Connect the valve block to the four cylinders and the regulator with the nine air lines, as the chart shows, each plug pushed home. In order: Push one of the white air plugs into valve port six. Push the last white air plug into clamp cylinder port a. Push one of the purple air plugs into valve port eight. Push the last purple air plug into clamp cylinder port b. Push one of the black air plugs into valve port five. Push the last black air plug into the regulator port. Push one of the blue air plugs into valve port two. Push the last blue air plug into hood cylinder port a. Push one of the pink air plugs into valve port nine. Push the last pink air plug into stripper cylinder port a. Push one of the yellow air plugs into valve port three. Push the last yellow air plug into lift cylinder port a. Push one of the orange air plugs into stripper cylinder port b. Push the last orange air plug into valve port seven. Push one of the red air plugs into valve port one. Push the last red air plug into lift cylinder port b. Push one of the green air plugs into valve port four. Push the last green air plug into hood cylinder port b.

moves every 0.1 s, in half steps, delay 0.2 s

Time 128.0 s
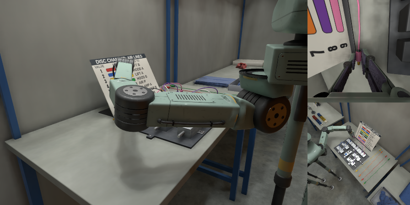C518 R457585465478595522568531434015e487540364

R510474471479506481500
R507490467473508474500
R506504471473508474500
R505512475478506479500
R505516487488504489500
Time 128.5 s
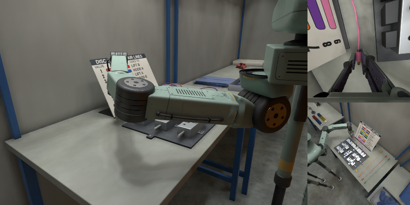C518 R458581458495600506568507427015e487535370

R501516494
R500512500
hold
hold
R500500500
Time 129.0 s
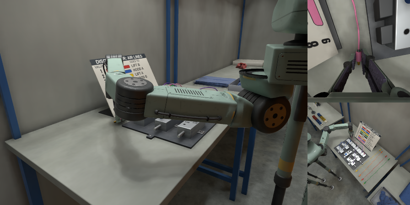C518 R459584457500600500566500425015e487536371

R500500500500500500510
R500500500500500500509
hold
hold
R500496500
R500476500
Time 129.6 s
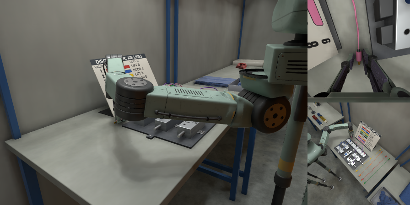C518 R459584457500600500566500425024e487536371

R498450500
R498422502e507452514
R497412503498500502500e514430519
R494416509484500507500
R491442512469502512500
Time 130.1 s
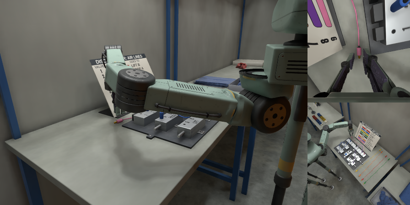C518 R459570457500600500566500425024e488527374

R496488520448506522500
R503534517435508529500
R505546517434510531500
R501538515439512528500e522496609
R499528512450512524500e528488592
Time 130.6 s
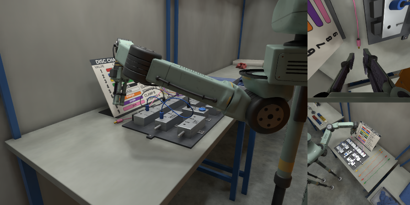C518 R458569461478586454564478427024e492517399

R498520510461512518500e527486573
R498512508473508513500e524490552
R499508504482506508500e515494534
hold
hold
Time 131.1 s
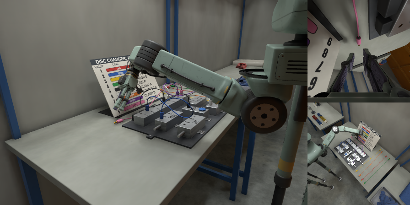C518 R458572463464567435563466430024e499515416

R500500500
hold
hold
R505522495500498500500
R508542490500494500500
R511552486500494500500
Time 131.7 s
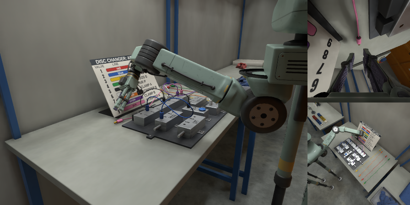C518 R458574463464567435563466430024e498515416

R511546486500494500500
R510536490
R506524493
R503512497
hold
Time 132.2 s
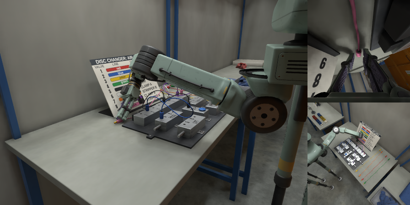C518 R460584460466566433566466433024e496520415

hold
R500506498498500498476
hold
hold
hold
hold
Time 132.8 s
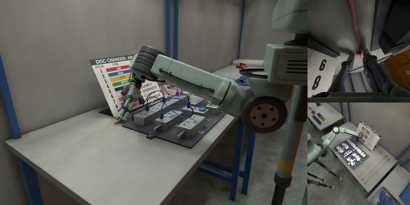C518 R461584460466566433566466433015e496520415

hold
hold
hold
R497482503
R492462507
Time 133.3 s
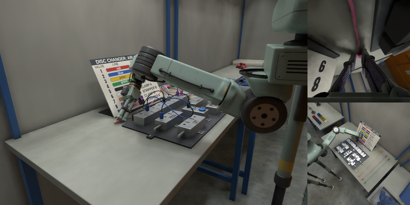C518 R461584460466566433565466433014e496520415

R494446507
R497444503e516466501
R500442502e520460502
R498440502e522458503
R500438502502500500500e522458501
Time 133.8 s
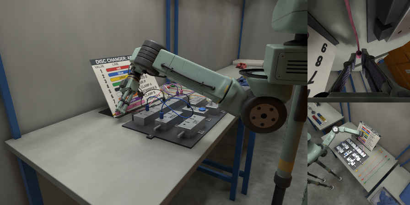C518 R460571461466566433565465433014e499513415

R500436500504500499500e521458496
R498428502518496492500e517458479
R495426505534492485500e504468460
R492446509548492475500
R492470510560494470500
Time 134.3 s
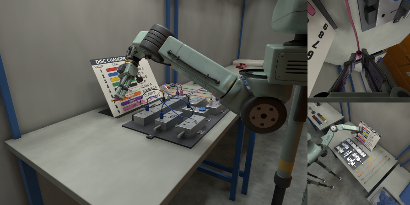C518 R459553462474579445565472430014e503503411

R497486514567496465500e466516409
R511490517570500460500e460536401
R540482523567506453500e465542403
R574468526561514452500
R602452528548518455500
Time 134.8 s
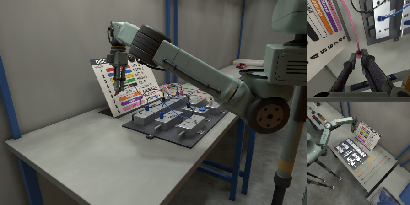C518 R464548466507600498559494419014e496507389

R617446525535520460500
R626446525524520464500
R628450525517520467500
R629454527515520468500
R627464527512520470500e494514511
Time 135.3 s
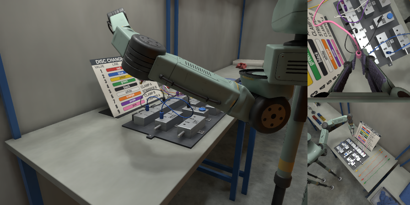C518 R491535472537591519545501411014e493512380

R630480532511520470500e490522516
R626500535510518471500e487530522
R616526539507514475500
R600550538507510479500
R576568537505506485500
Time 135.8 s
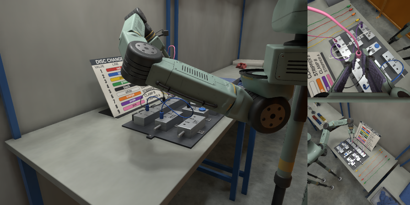C518 R523532480560578519531500405014e491518384

R560578533502504490500
R549580531501502494500
R541576527501500494500e492536519
R536566524e494528517
R528554520500500498500e495526513
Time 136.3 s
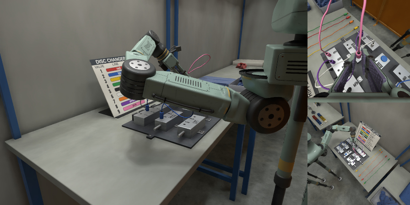C518 R539552489568571519527500404014e488529390

R521540515502500498500e497520514
R514528509e498514508
R507512504e499506504
R502504500500500500500e500502502
hold
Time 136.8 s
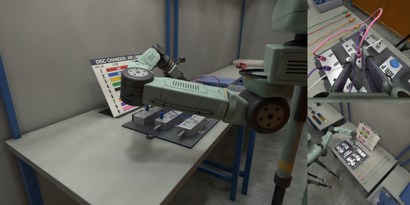C518 R543560492568570520527500404014e487534392

hold
hold
hold
hold
hold
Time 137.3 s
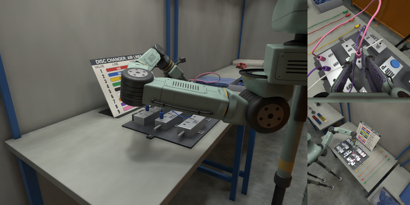C518 R543560492568570519527500404014e487534392

hold
hold
R497512497
R493524494
R493534494
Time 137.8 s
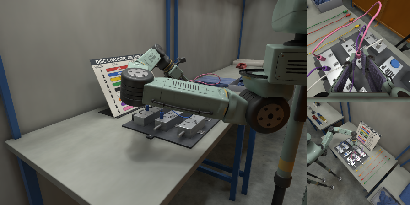C518 R543562492568571520527500404014e487534392

R498536498
R500530500
R500522500
R500516500
R500516500
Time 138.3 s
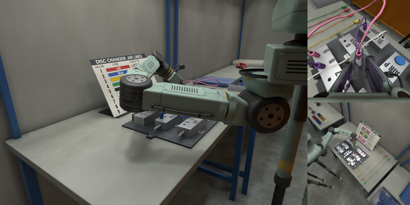C518 R542569491568570519527500404014e486538391

R500522500
R500524502500500502500
R502520500495500513500
R502520500491500525500
R502514500489500532500e514430521
